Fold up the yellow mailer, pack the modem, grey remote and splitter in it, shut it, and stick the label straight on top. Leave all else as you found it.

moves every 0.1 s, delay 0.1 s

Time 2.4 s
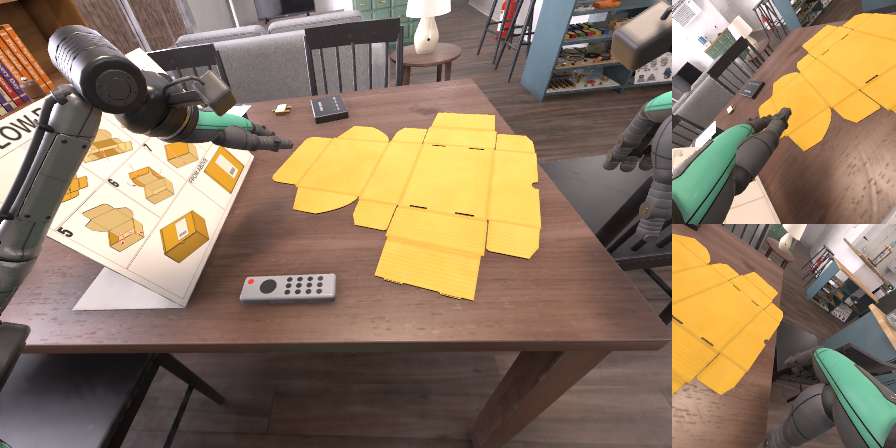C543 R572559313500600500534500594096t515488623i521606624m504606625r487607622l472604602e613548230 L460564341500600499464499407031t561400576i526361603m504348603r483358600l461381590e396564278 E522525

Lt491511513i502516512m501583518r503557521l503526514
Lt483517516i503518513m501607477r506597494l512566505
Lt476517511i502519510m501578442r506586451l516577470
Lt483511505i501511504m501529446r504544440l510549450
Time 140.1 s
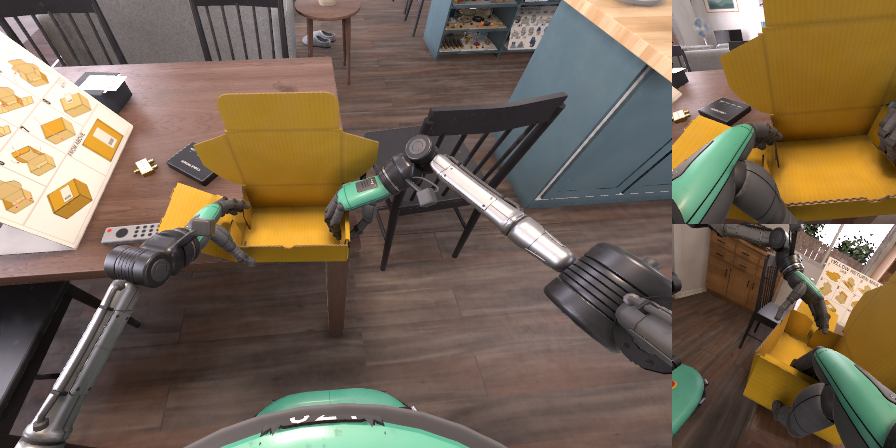C555 R506634335480595474402478495011t515536622i520562624m504562624r488566621l472562609e579581281 L457628332553581522525510404096t515517620i522390621m503387622r488388619l472391599e418598215 E496550

Rt502521492i500485495
Rt502522491i499484494m500493497r500499500 Lm510518503
Rt502523490i499484494m500493497l501498499 Li488492495
Rt502523490i499484494m500494498r500499500l500498499 L501502500i488492495
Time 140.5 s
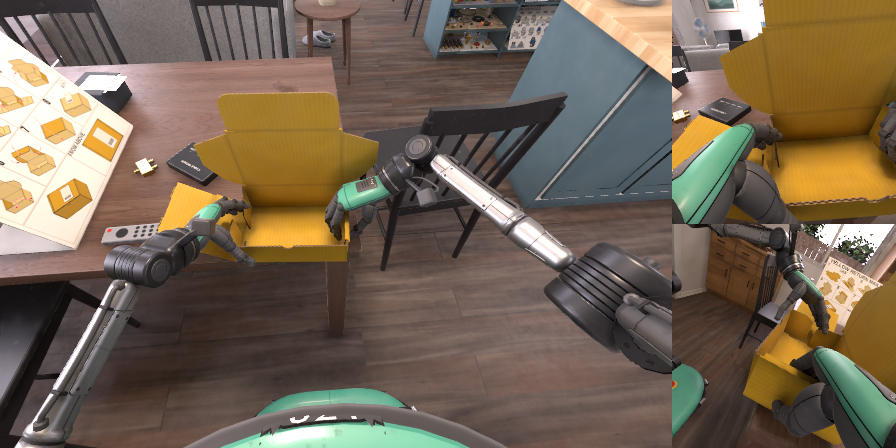C555 R506634335480595474402478495009t516537623i521561625m505561624r488564620l472561609e579581281 L457628332553581522525510404096t515518620i522389621m503387622r488388619l472391599e418598215 E496550

Rt502524489m500494498r500499500 Lm510519503
R499502501t502525489i499484494r500498500
R499507501500501499500t502523490i499486495r500499500 Lm511520502
R498512500500502499500t501518493i499488496m501496499 L501503500
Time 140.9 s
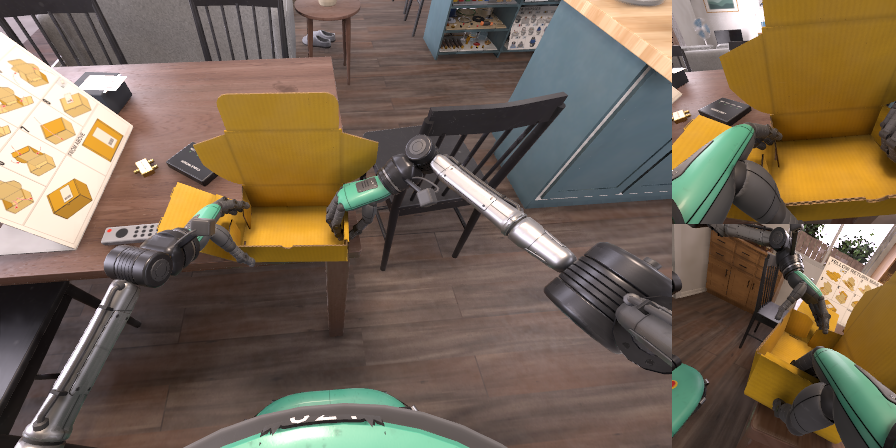C555 R506634335480595474402479495004t515539622i521558624m504558623r488562620l472559608e579581281 L457628332553581523525510404096t515518620i522389622m503386622r488388619l472391599e418598215 E496550

R497514500500502499500t501515494i499490496m501497499 Li487492494m511521502
R498517499500502499500t500513495i499492497m500498499
R498517499t501514495i500493498m500499500l500500501 Lm511522502
Rt500514495
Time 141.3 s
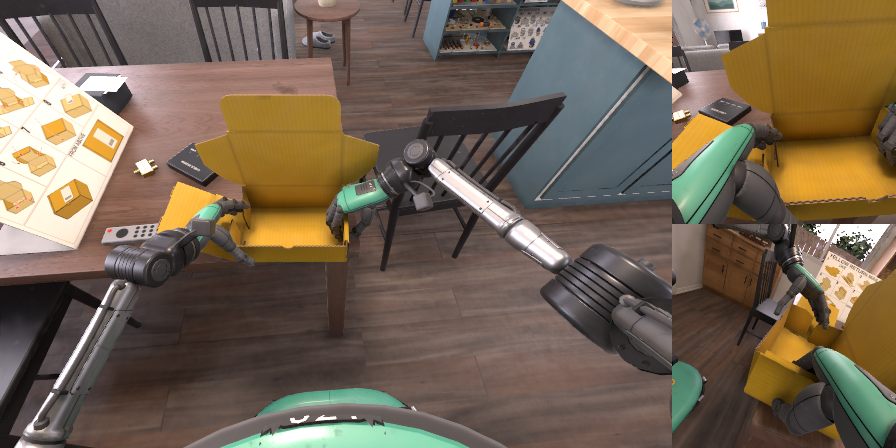C555 R506637336481595476402480497004t517538622i520557624m504557623r488561620l472559608e578582281 L456628332553582523525510404096t515518620i522389621m503386622r488388619l472391599e418598216 E496550

R499514498t500513495i500494498 Lm511523503
R499515498t499513496l500498500 L502503500
R499516498t499512496i499495498r500501501 Li486492494
R499516497 Lm512524502
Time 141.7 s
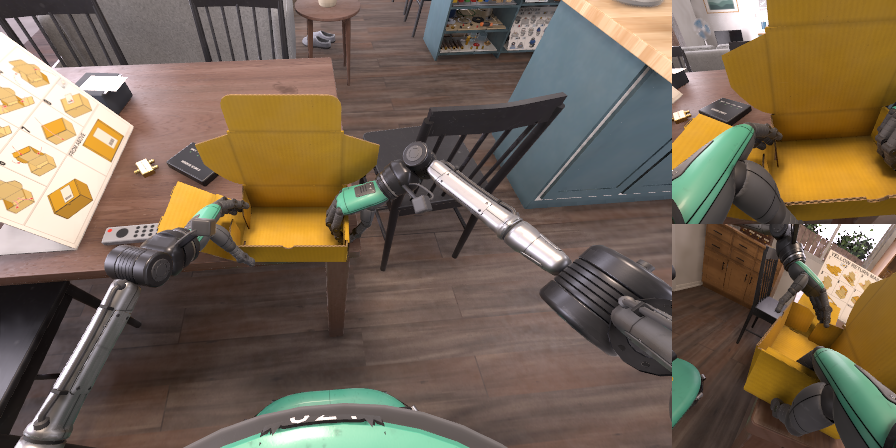C555 R506638337481596477402480497004t518537622i521557624m504557624r488561620l472559609e577582281 L457628332553582523525510404096t515518620i522389621m503386622r488388619l472391599e418598216 E496550

R499516497
R499517497r500499500 Lm512525503
Rl501500500
Li485492495m512526503
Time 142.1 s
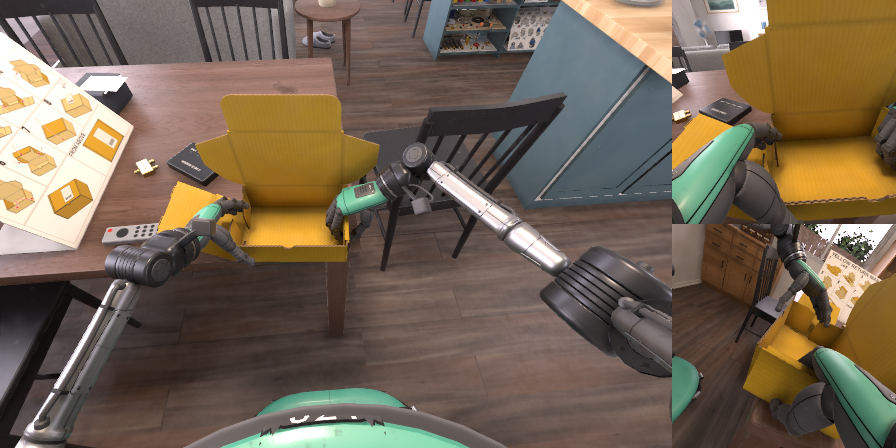C555 R505638337481596479402480497005t519537623i520556624m505557624r488562621l471557609e578582281 L456628332553582523526510404096t515518620i522389621m503386622r488388619l472391599e418598216 E496550

Rr500499500
Lm512527502
Li485492494
R500517496r500499500 Li485491493m512528502
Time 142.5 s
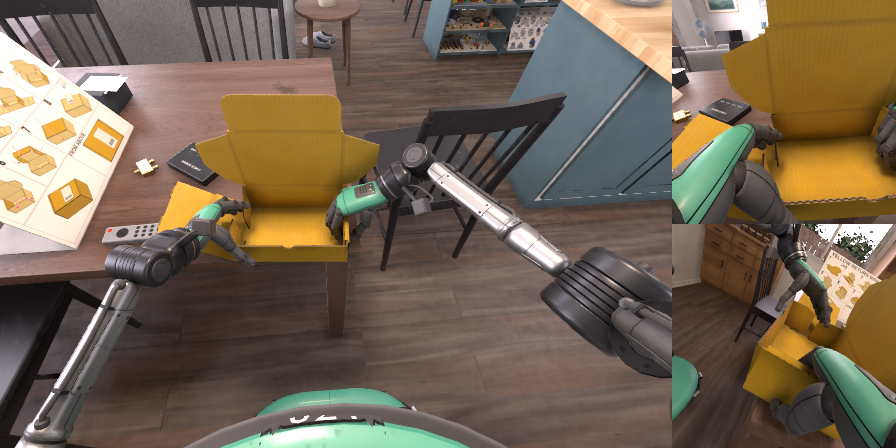C555 R505638337481596479402480496005t519537623i520556624m505557624r488561621l472558609e578582281 L457628332553582523525510404096t515518620i522389622m503386622r488388619l472391599e418598216 E496550

Li484490492
hold
R500518497r500499500 Li484492493m512529502
Rt498511497i500497499m500501500
R499519496t497509497 Lm512530502
R500520496t497508498i500498500 Li484492494
R500520496t497507498i500499500m500501501 Lm512531502
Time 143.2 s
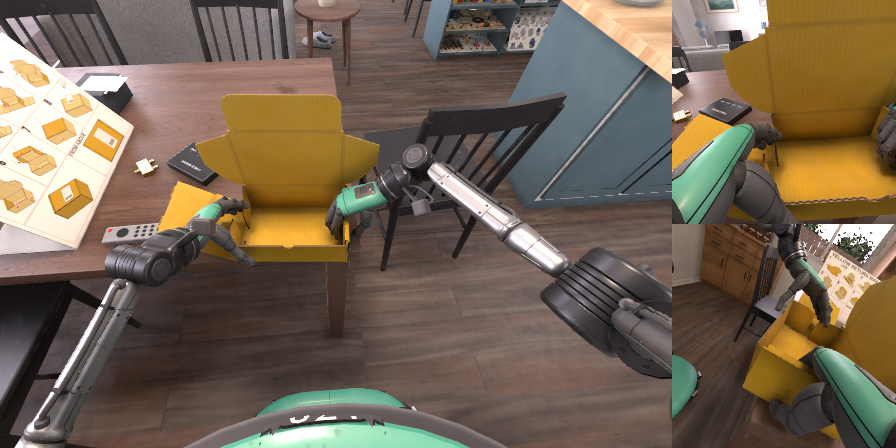C555 R505638337480596480402479496006t519536623i521556624m504558624r488559621l471558609e578582281 L456628332553582523525510404096t515518620i522389621m503386622r488388619l472391599e418598216 E496550

R500521496
Rt497507498 Li483492494
R501522495 Lm513532502
Rt497507498i500500499m500501500
L502504501i483492493m513532501
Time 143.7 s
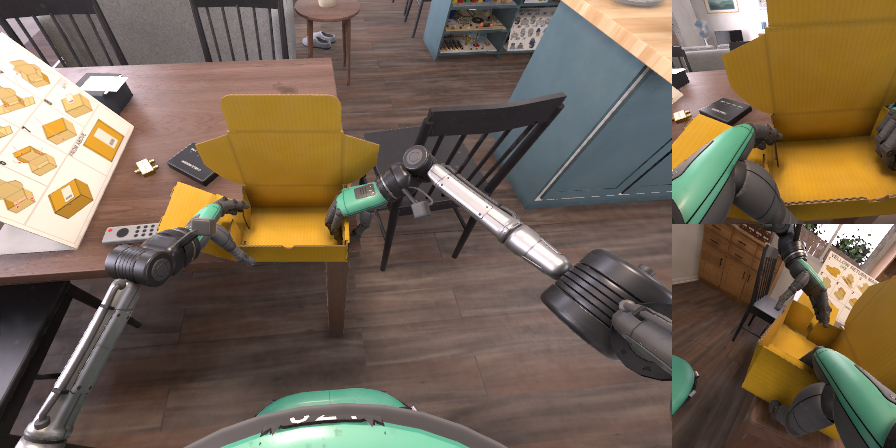C555 R505639338480596482402479497008t519535623i521557624m505558624r488559621l471557609e578583280 L457628332553582523526510404096t515518620i522389622m503387622r488388619l472391599e418598216 E496550

Lm513532501
Rt497506499
Ri500499501
Li482491492
hold
Li482490492
R501520495t497507498i500499499 Lt500498501i492495498m508517503r500502501l500502502
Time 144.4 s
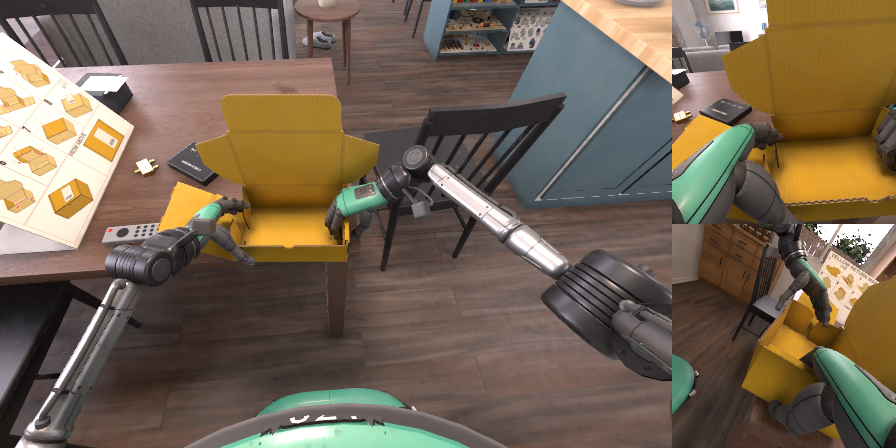C555 R505639338480596482402479497008t519535624i521557625m505559624r488559621l471557609e578583280 L456628333553582523526511404096t515517620i522391621m503388622r488388619l472391599e418598216 E496550

R501517496t497508498i500498499 L502503501497501498500t500497501i497496498m504505501
R501513498t497509497 L501502503496501498500t500492503i498500500m502504501r500504502l500504503
R501509499 L500501504495501499500t500489503i498502500m501505501
R502506500 L499500505495501499500t500494501i498501500m501504501r500503502
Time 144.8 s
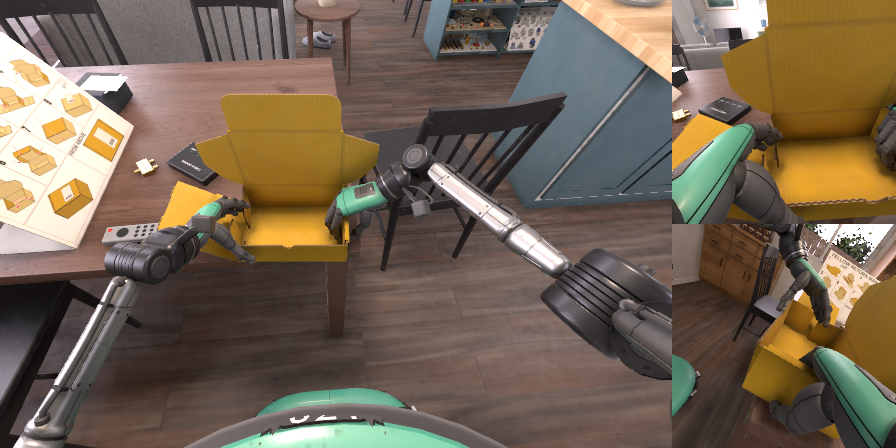C555 R505638338480596481402479497008t518535623i521557624m505559624r488559621l471557609e578582280 L457628333553582521525508404096t515512622i523391622m503388622r488391620l472394601e418598217 E496550

R502504500 L499499505496501499500t500495501i498502501l500501501
R502502501i500497499m500499500 L498499505496501499500t500501500i498499500
R502501501t500508498 L498499505495500499500t500497501i498501500m502503501
R502501501i500496499l500499500 L499499504496500500500
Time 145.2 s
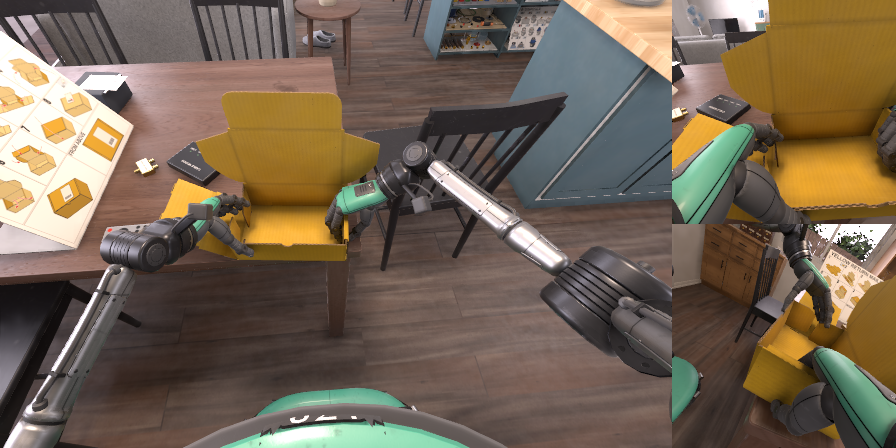C555 R506638337481596478402480497007t517536623i521558625m505559624r488559621l472558609e578582280 L456627334554582516525503403096t515507623i523393622m502389622r488393622l472396603e417598220 E496550

R502501501 L500500502t500496501i498501500m502504502
Rt500508498i500495498 Lt500494502i498505503m501510504r499502500l500501500
Rm500499500l500499500 Lt500491503i498506504r499506500l500503502
Li498507503r500506500l500503502
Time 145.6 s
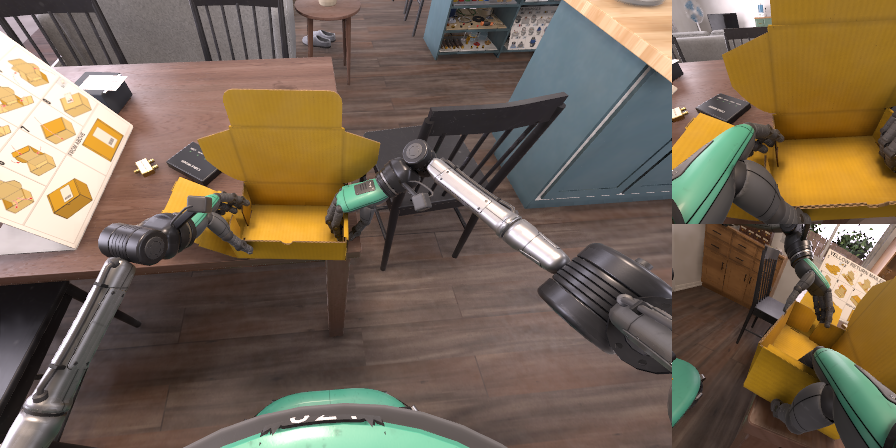C555 R506637337481595477402480497006t517537624i521558625m505558624r488559621l472557609e577582281 L456626334554583515525501403096t515505625i523395624m502391624r487395622l472398604e417598221 E496550

Ri499494498 Lt500490502i498507502m502509501r500506500l500502501
Rt501508497l501499500 Lt500494501i498504501l500502501
Rm500498499 Lt500494501
Lt500498500i499500500r500501500
R501504499t501510497i500492498l500499499 Lt500502499i499498499m501502500r500501500
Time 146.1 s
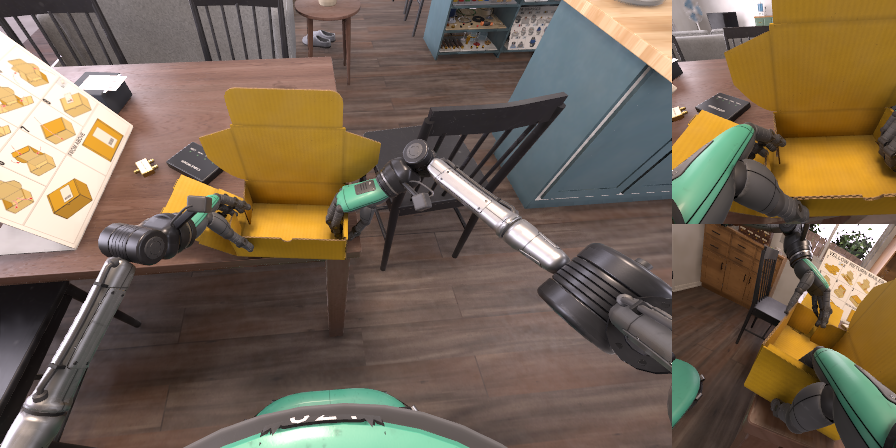C555 R506637337481595476402480498005t517537623i520558625m505558624r488559621l472557610e577582281 L456626334554583514525501403084t515499626i522401626m503398625r487402622l472403606e417598221 E496550

R501508499t501513495i500491497m500497499r500499500 Lt500503499
R501513499 Lt500504499r500501500l500501500
R502515499t502514495i500491497 Lt500505499i499498500m501500500r500495500l500496498
R502515499t500514495i500492497r500499500l501499500 Lt500507499
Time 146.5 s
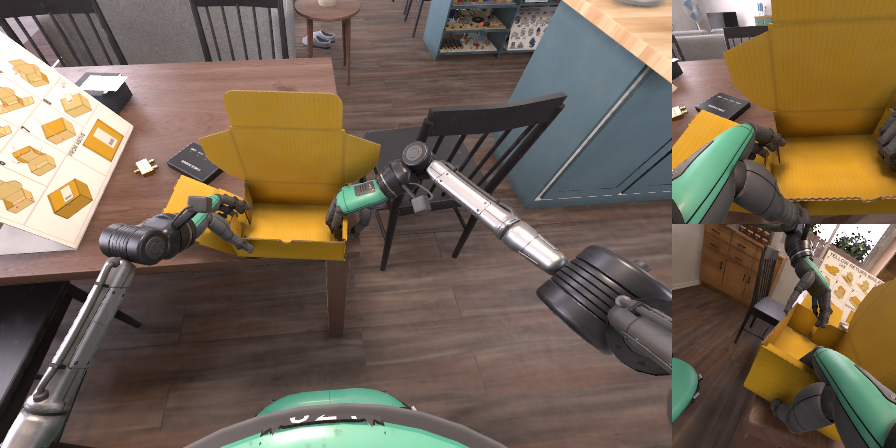C555 R505638338480596479402479497004t517538623i521557625m505557624r488559621l471556609e577582281 L456626334554583514525501403087t515502625i522400626m503399625r487402622l473404607e417598222 E496550

R500501502500500500500 Li499498499m502499500
R500501502499500500500 Li499498499
Li498497499
hold
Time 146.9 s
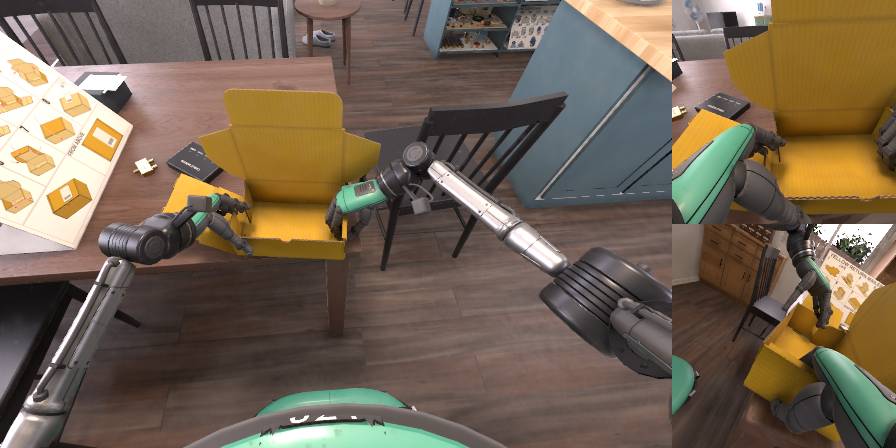C555 R505638338480596480402479497004t518538623i521558625m505557624r488558621l472556609e578582280 L456626334554583514525501403094t515508624i522401626m504397625r487398622l472399604e416598221 E496550

Li498495498
Li498495498m501502501
Li498496498m502503501
R501504498497500500500 Lm502504501
R502508496495500499500
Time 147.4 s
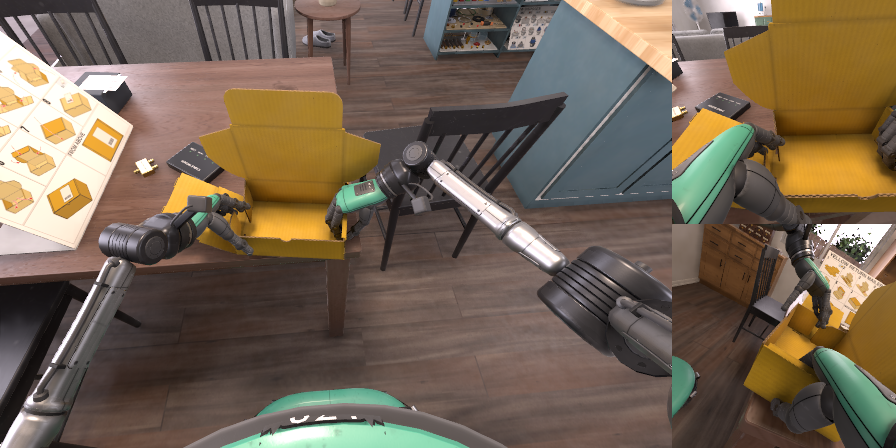C555 R505638338480596480402479497004t517538623i521558625m504557624r488558621l472556609e577582280 L456626334554583514525501403095t515508624i521399626m503396625r487398622l472399604e417598221 E496550

R503511496495500499500 Li498494498
R503514496 Li498494497m502505500
R503516496 Li498494497
R503517496 Li498493497
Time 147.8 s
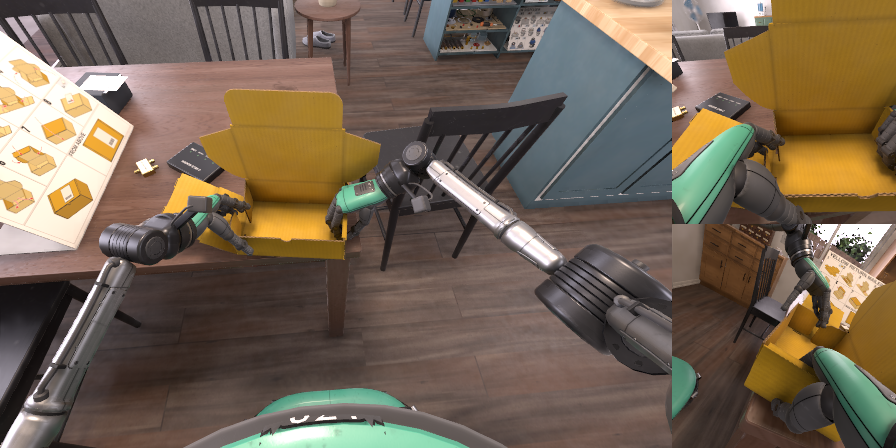C555 R505638339480596479402479497004t517538623i521558625m504557624r488558621l472556609e577582281 L456626334554583514525501403096t515508624i521398626m503396625r487398622l472399604e417598222 E496550

R503518496 Li498492496m502505501
R503519495494501498500 Li498492496m502505501
Li498491496m502506501
Li498490495
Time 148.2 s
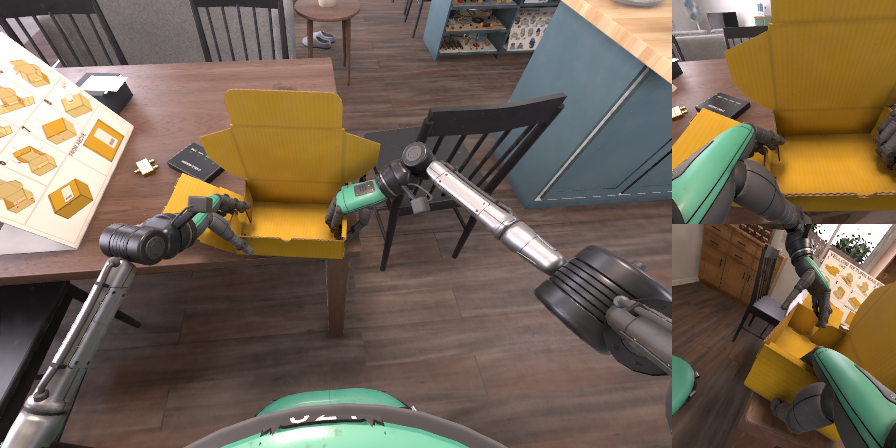C555 R505638339480596480402479497004t518538623i521558625m504557624r488558621l471555609e576582281 L456626334554583514524501403096t515508624i521398625m504397625r487397622l472399604e417598222 E496550

Li498490495m503507501
Li498489495
Lt500502500i498489495m503505501r500498500l500498499
R503515496t499510497i499494498m500499500 Lt500506498i497485492m503500500r500494499l500495497
R503510496t498507498i500495499 Li497484491m503499500
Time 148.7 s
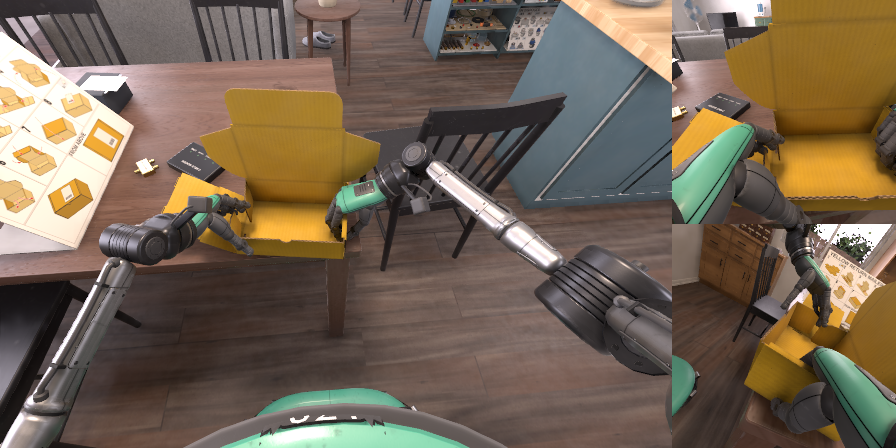C555 R505639339480596480402479497004t518538623i521558625m504557624r488558621l471556609e576582281 L456626334554583514524501403096t515509624i522396625m504397625r487397622l472398604e417598222 E496550

R503507496t498506499i500496499 Li497485491m503499500
R503503497t499504499m500499500 Li496488492
R503501497t499503499 L499491501
R502500498i500495498 L499479499i495493496
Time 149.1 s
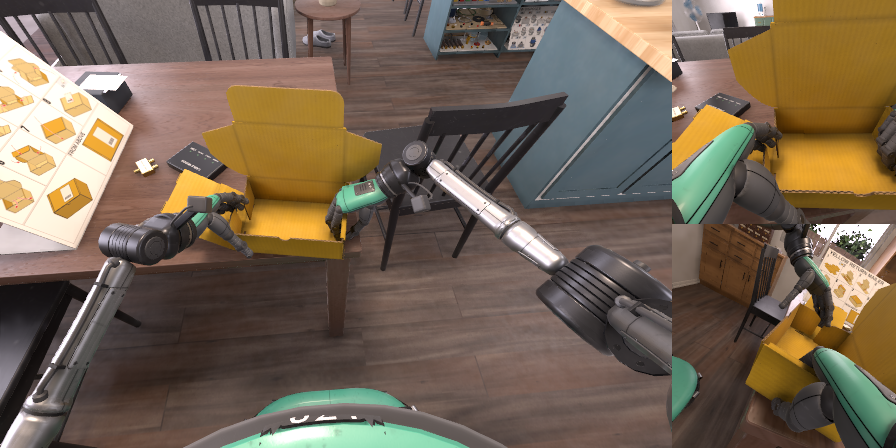C555 R505638338481596478402480498005t517539623i521560626m504558625r488558621l471556609e577582281 L456626334554583514524501403096t515514622i523388620m503391624r487391621l472394601e417598221 E496550

R502500498l501500500 L493473496500505500500i495497499
R501500498i500497499m500499500 L485476491500512500500i501507505m499499500
Rt500504499 L479481487500516500500i502509506
L477486485502517501500i502509505m498497499
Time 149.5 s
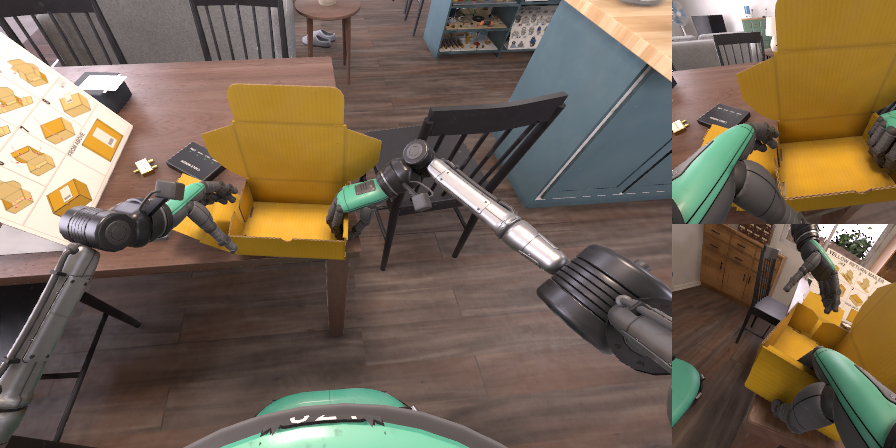C555 R506637337481595476402480498006t516537624i521559625m504558625r488558621l471556609e577582281 L451616331555583508513501401096t515514622i520385620m505394625r487391621l472394601e410594222 E496550

Rm500500499 L476489484505516502500
Rt501504498 L477492482508515503500
Rt501505498m500499499 L478496481510514505500
Rt501505499m500499500 L478499481511512505500
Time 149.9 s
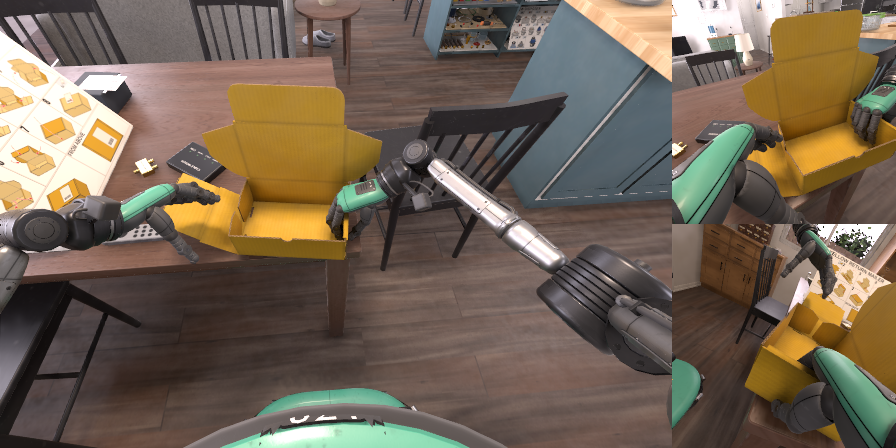C555 R506637337481595476402480498006t516537624i521559625m504558625r488558621l472556609e577582281 L443612324553585503492508401096t515514622i521392623m504392624r487391621l472394601e398586217 E496550

L478501482512511505500
L478503483513511506500
L478504484514510506500
L477504484514509506500
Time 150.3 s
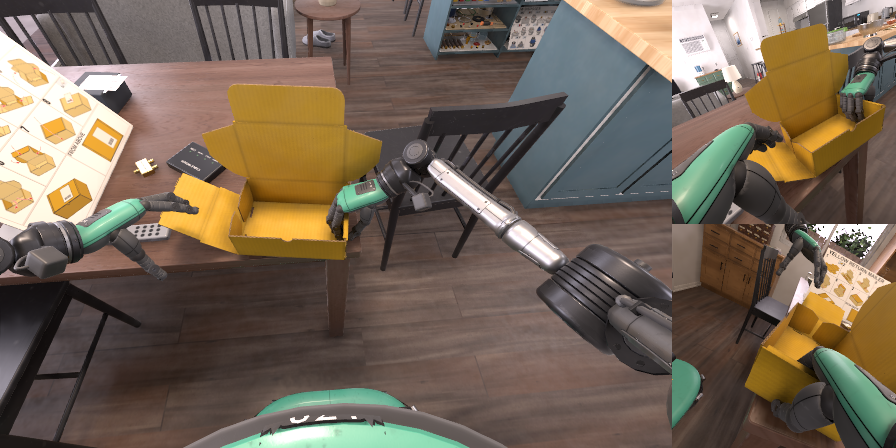C555 R506637337481595476402480498006t516537624i521559625m504558625r488558621l472556609e577582281 L432612316546588512472527408096t515514622i521392623m504392624r487391621l472394601e396582207 E496550

L476505485514510506500
L476506487514510506500
L475506489514510506500
L474506489513510506500
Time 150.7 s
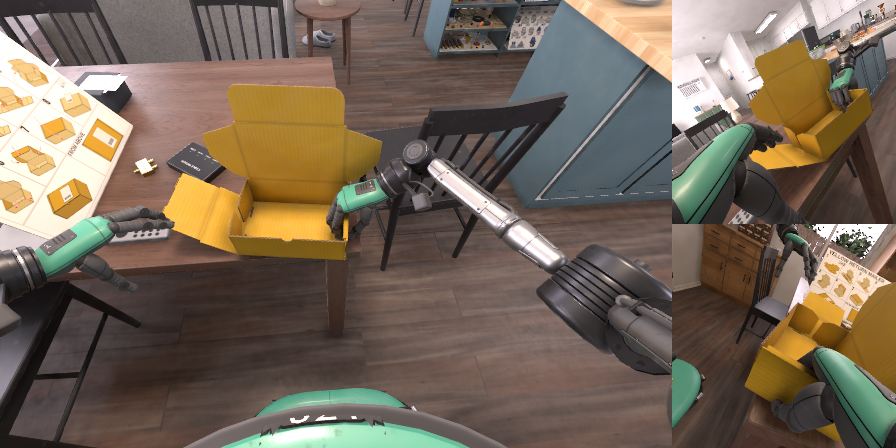C555 R506637337481595476402480498006t516537624i521559625m504558625r488558621l472556609e577582281 L422613311542588523459541419096t515514622i521392623m504392624r487391621l472394601e401582199 E496550

Rt502505499l499500500 L474506490513510507500
L474505492514510507500
L481504495510507504500
hold
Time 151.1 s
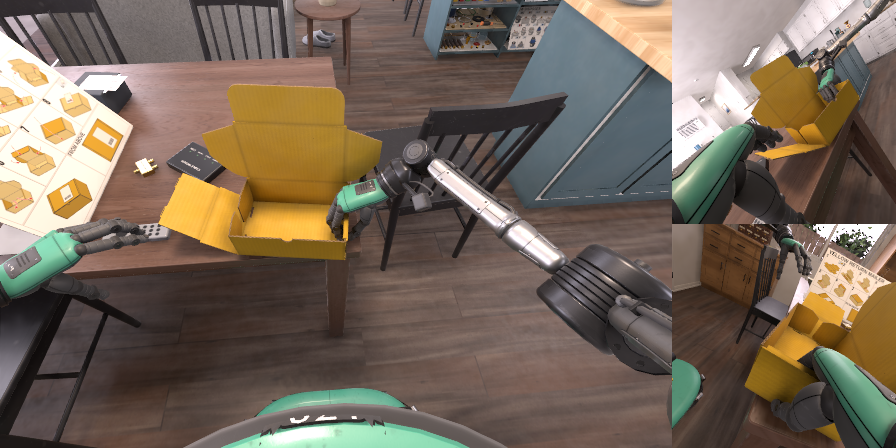C555 R506637337481595476402480498006t516537624i521559625m504558625r488558621l471556609e577582281 L409616307538585537442553438096t515514622i521392623m504392624r487391621l472394601e404585199 E496550

L499500500500501501500
hold
hold
hold
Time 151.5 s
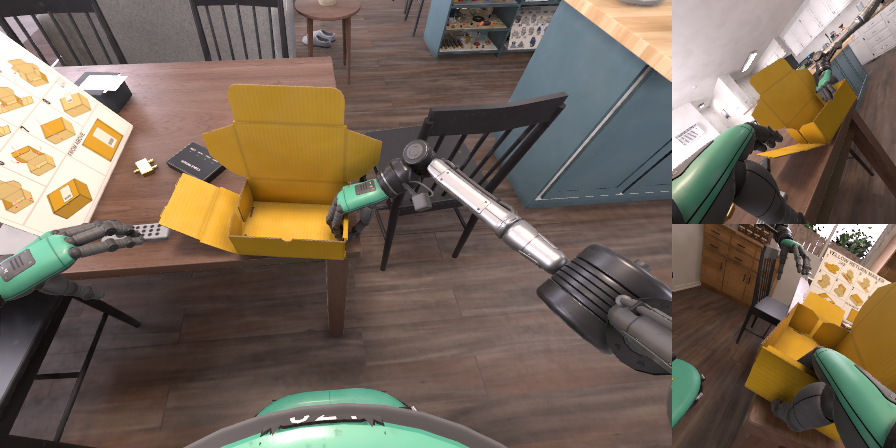C555 R506637337481595476402480498006t516537624i521559625m504558625r488558621l471556609e577582281 L408616306537585537441553439096t515514622i521392623m504392624r487391621l472394601e404585199 E496550

Rt501505498l501499500
L499500499
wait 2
Rt502506498i499496499
R500503500t503514495i499492498m500497499l501499500
R500504500t504524489i499487495m500494497r500498499l501498500
